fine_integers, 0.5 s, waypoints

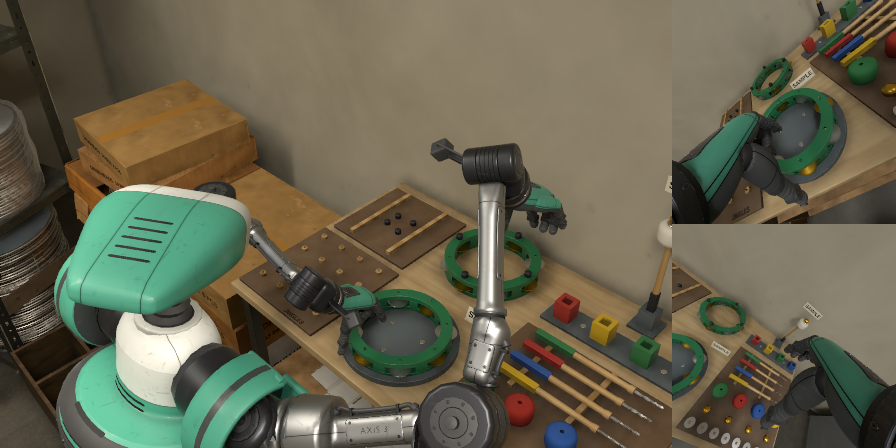R 535 -307 418, 0 0 -100, 100 0 0, 96, tips 15 -12 123, 21 106 124, 4 106 125, -13 107 122, -28 104 102. L 437 -46 97, 7 0 -100, -100 2 -7, 70, tips 15 12 123, 15 -103 125, 6 -44 74, -10 -40 66, -22 -39 59. Base. Camera -224 -769 1107, 52 61 -60, 73 -68 -6
53470,-30672,41764,22203,22218,45,9600,1497,-1203,12307,2111,10564,12424,396,10632,12533,-1254,10668,12163,-2814,10436,10223,43740,-4603,9732,-21672,22062,-733,7050,1535,1228,12281,1522,-10280,12466,569,-4362,7403,-1003,-4045,6603,-2161,-3938,5931,0,0,0

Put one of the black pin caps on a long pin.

53501,-30669,41693,22212,22230,-4,9600,1492,-1200,12307,2112,10562,12425,393,10631,12533,-1256,10666,12164,-2815,10434,10224,43800,-4601,9702,-21805,21907,-766,7075,1543,1241,12277,1519,-10529,12397,568,-4361,7392,-1010,-4025,6557,-2127,-3932,5875,4963,-122,-122
